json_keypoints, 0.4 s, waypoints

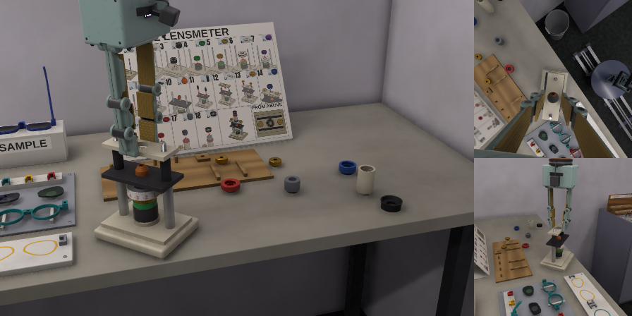R 647 310 191, 0 0 -100, -94 -33 0, 43. Base. Camera 194 -435 547, 61 67 -42, 74 -67 -1
{"arm": {"points": [646.3, 310.2, 311.4, 676.5, 320.8, 191.6, 617.1, 299.6, 191.3]}, "base": [0.0, 0.0, 0.000]}

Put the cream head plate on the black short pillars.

{"arm": {"points": [646.3, 310.2, 309.4, 684.1, 323.4, 189.5, 609.4, 296.8, 189.3]}, "base": [0.0, 0.2, 0.000]}
